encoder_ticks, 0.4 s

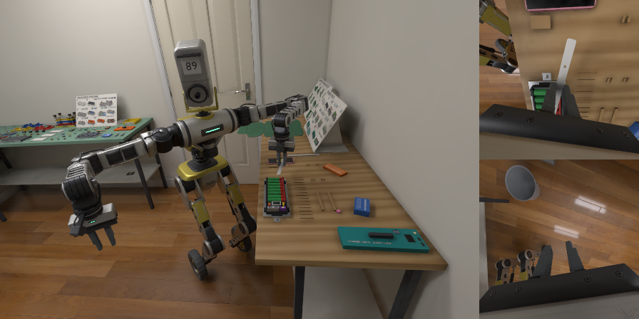R joints 63 88 -51 88 -92 102 10, 361 -539 92, -1 0 -100, -17 -99 0, 27. L joints 103 57 -95 123 -80 92 12, 357 206 87, -1 1 -100, 81 59 0, 13. Torso joints 312. Base. Camera 1044 -454 612, -75 47 -46, 57 82 -9
2761,3046,1464,3053,1006,3204,2161,27,3222,2695,971,3452,1136,3093,2187,13,312,0,0,2048

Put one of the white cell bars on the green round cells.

2761,3047,1464,3054,1007,3204,2161,27,3203,2464,954,3296,1126,3044,2388,0,312,0,0,2048
